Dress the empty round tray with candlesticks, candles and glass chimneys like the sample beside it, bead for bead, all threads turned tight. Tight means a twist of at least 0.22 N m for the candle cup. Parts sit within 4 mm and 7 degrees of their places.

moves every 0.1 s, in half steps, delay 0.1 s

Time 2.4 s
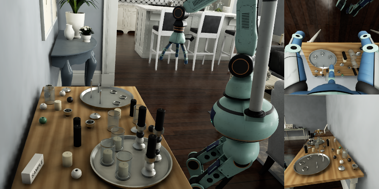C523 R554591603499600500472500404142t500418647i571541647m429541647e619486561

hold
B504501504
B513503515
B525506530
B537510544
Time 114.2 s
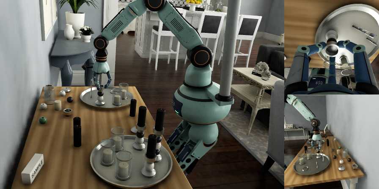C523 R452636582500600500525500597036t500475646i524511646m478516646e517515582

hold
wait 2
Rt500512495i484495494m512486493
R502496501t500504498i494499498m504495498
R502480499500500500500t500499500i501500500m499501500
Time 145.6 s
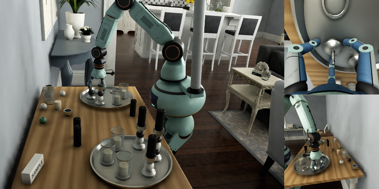C523 R443660624500600500473500404067t500458646i536521646m465521646e481518613

R498436499502496501500
R491422495500492500500t500504500i496497500m504497500
R465426484501484498500
R435440473501476498500i496497500
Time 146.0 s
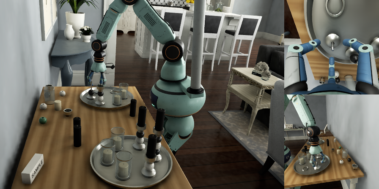C523 R441645623499600500477500403063t500460646i535520647m466520646e489509610

R415458465500474500500i499500500m500500501
R407474462500474500500t500503500i495498499m505498499
R403486461500472500500i498499500m502499500
R402492459500472500500t500503500i495497499m505497499
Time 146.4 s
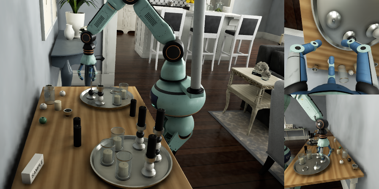C523 R422636616500600501497501400056t500463646i531518646m469518646e484514606

R402500459499472502500t500499500i501500500m499500500
R404506459499472502500t500500501i501500500m499500500
R404514459498472501500
R413526464499474502500t500501500
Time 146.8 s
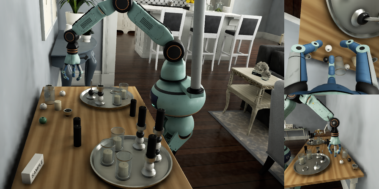C523 R401637606500600501519501402054t500464647i530517646m470517646e473528602

R446546478499478502500
R481560492499482502500
R496554499499490502500
R500536500
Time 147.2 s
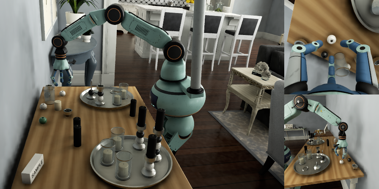C523 R392647602500600500534500406053t500465646i530517646m470517646e466540601

R500518500
hold
hold
hold
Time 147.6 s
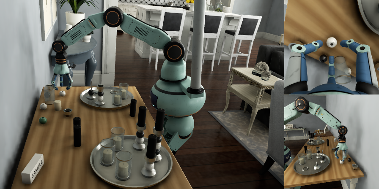C523 R391650602500600500534500406053t500465646i530517646m470517646e466541601

R502518501
R501536502
R499540502
R500536500500498500500t500505500i496498500m504498500
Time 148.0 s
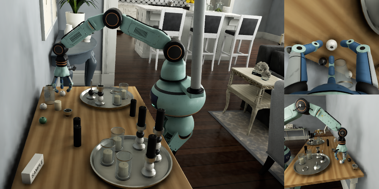C523 R392656603500600500534500406053t500465646i530517646m470517646e464544601

R501526498t500511500i490495500m510495500
R500512500498500499500t500511500m510495500
Rt500511500i490495500m510494500
R500502500t500510500i490494500m509494500
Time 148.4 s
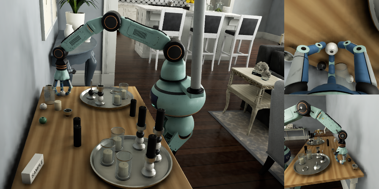C523 R392660603500600499534499406033t500476646i521513646m479513646e463547601

Rt500501499i498499499m502498499
Rt500504497i494496496m506496496
Rt500508495i490494493m511494493
hold
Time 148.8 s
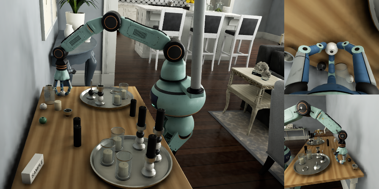C523 R392660602500600499534499406030t500477646i520512646m480511646e463547601

R500498500t500506498i494496498m507496497
R500488500
R501476502
R509460505500498500500i494496497
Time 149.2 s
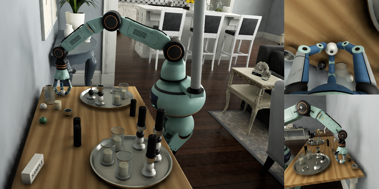C523 R392658603500600500534499406030t500477646i520512646m480512646e464545601

R522446509
R544438515500498500500t500507497i491495496m508495496
R564438523500498500500t500509496i490494495m510494495
R577448529500498500500m510493495
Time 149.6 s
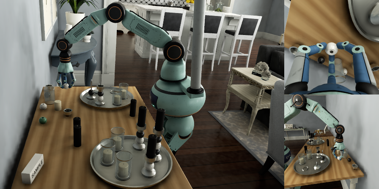C523 R401645606499600499536500407029t500477646i520512645m480512645e471530603

R585458531501496498500
R589468532
R590476533501498498500
R592482533
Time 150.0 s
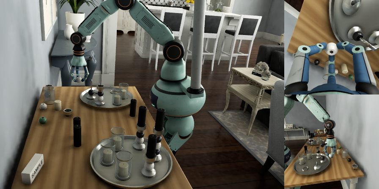C523 R419638613499600500538500407029t500477646i519511645m480511645e483515605

R592488533501496498500
R580496527
R566502523
R547508518500498500500t500507497i493495497m508495497
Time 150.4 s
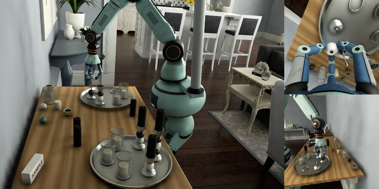C523 R437637619500600500539500408029t500477646i519511645m480511645e492506608

R526510510500496500500t500506498i495496498m506496498
R512508503501498498500
hold
hold
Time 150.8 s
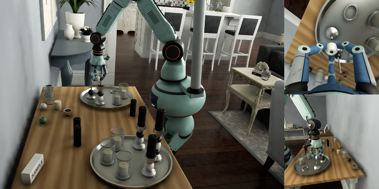C523 R441638621500600500541500409030t500477646i520512646m480512646e493506608

hold
R507508512
R515516521
R510520515
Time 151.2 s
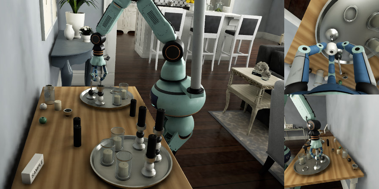C523 R442640623500600500541500409030t500477646i520512646m480512646e492506610

R501520502
R499518498
R501514498
R500512500
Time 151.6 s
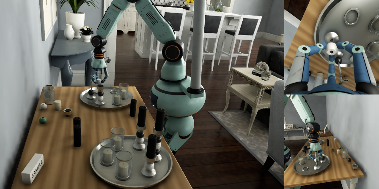C523 R443644623500600500541500409030t500477646i520512646m480512646e490509610

R500514500
R500522500
R500532500
R500532500
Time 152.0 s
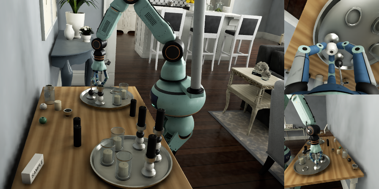C523 R443649623500600500541500409030t500477646i520512646m480512646e487511611

R500526500
R500516500
R500510500
hold
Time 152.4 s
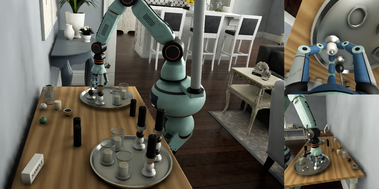C523 R443653623500600500541500409030t500477646i520512646m480512646e484514611

hold
R500500500499500504500t500504498i496496498m504496498
R500498500500500506500t500502499i499499499m502499499
R500482500502500507500t500499500i501501500m499501500
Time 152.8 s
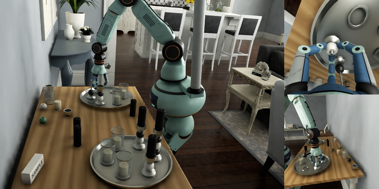C523 R443653623498600500541501409031t500477646i520512646m480512646e485514611

R499460498502500507500t500497500i502502500m497502500
R493438494502498507500t500495500i504502500m495502500
R484430489503496505500t500497500i502501500m497501500
R453452482503494505500t500488501i511506501m489506501
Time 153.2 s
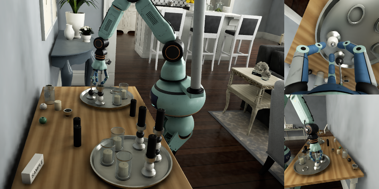C523 R441641622493600502542505409039t500472646i524514646m476514646e493506609

R421480479500494506500t500489501
R404500485500496506500
R398508491502496507500t500496500
R399512497501494504500i502501500m498501500
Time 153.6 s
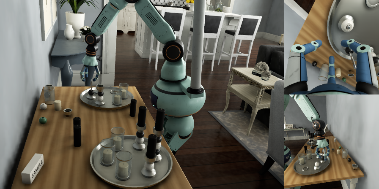C523 R422639619488599503545508411059t500462647i533519647m468519647e486511607

R398512499499494502500
R399514502499494502500
R399514502499494502500
R401514502499494502500
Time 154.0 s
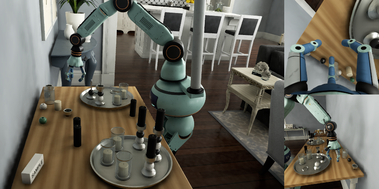C523 R400642619488599502549507413061t500461647i533519647m467519647e475525608

R399516502501494502500
R399518504501496502500
R399518504499496502500
R410520503499494502500
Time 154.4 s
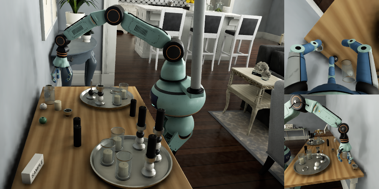C523 R378646619488599501552507415061t500461647i533519647m467519647e464546609

R427518501499494502500
R448516499501494502500
R466516501501494502500
hold
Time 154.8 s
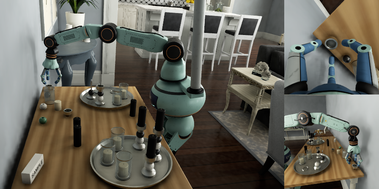C523 R366649619488599501556508418061t500461647i533519647m467519647e459568610

R496502501499500502500
hold
hold
R502514499
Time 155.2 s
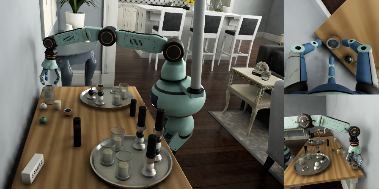C523 R366650619487599501556508418061t500461647i533519647m467519647e459569610

R504528499
R502534499
R500532500t500506500i495497500m506497500
R500522500t500512500i490494500m511494500
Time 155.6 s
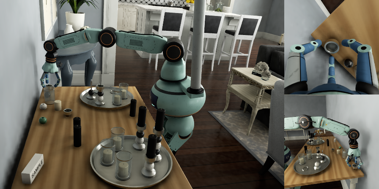C523 R366656619487599501556508418060t500462647i533519647m467519647e458572610

R500512500t500512500i490494500m511494500
Rt500513500i489494500m511493500
Rt500501499i499499499m502499499
Rt500506497i492496496m509495496
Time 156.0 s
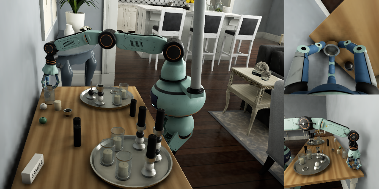C523 R366658619487599501556508418040t500473648i525514647m476514648e458573610

Rt500512494i484491492m516490491
Rt500516493i480489490m520488489
Rm519489490
R500498500m518489491
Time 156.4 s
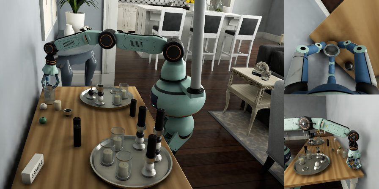C523 R366658619487599501556508418037t500474646i524513646m478514646e458573610

R500490500
R502478501
R513460500
R527448500
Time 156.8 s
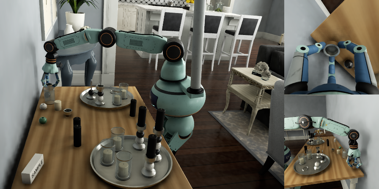C523 R367653619487599501556508418037t500474646i524513646m478514646e459567610

R550440500
R573442500
R587452501
R596462501
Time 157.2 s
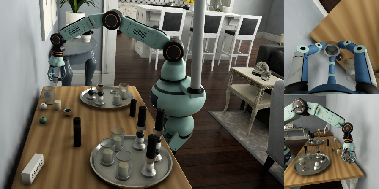C523 R381641619486599501556509418037t500474646i524513646m478514646e467539609

R598470501
R598474501
R598480501499502498500
R599484502
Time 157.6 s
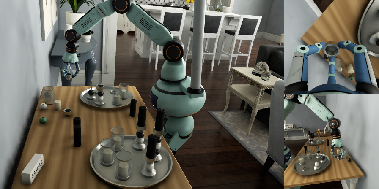C523 R402635620486599501556509417037t500474646i524513646m478514646e479519608

R598488501
R598490499
R600492500
R598496501
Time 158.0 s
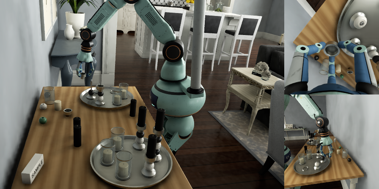C523 R424633620486599501555509417037t500474646i524513646m478514646e491507607

R585502502m517488491
R571506500
R550508500
R531510501
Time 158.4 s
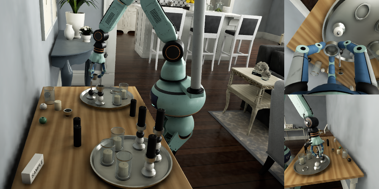C523 R439634620486599501555508417037t500474646i524513646m477513646e499501607

R512508501
R502502501
hold
hold
R508514515501500498500
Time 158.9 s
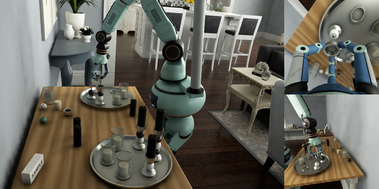C523 R441635620487599501555508417037t500474646i524513646m477513646e499501607

R515526527
R510528517501500496500
R501522502
R497518497503500497500
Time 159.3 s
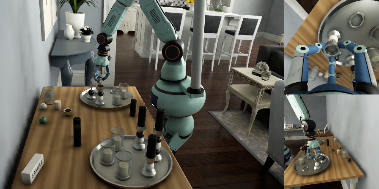C523 R443640624489599501556507417037t500474646i524513646m477513646e495504609

R498514499
R500510500
hold
R500502500
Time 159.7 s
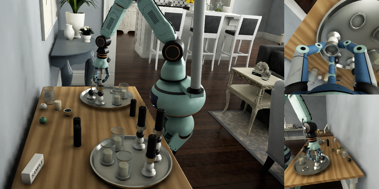C523 R443642624490599503556508417037t500474646i524513646m477513646e493505609

hold
hold
R500502500499500496500t500507497i490495496m509494496
R498502499498500493500t500499500i499500500m501500500
R498502499498500493500t500498500i502501500m498501500
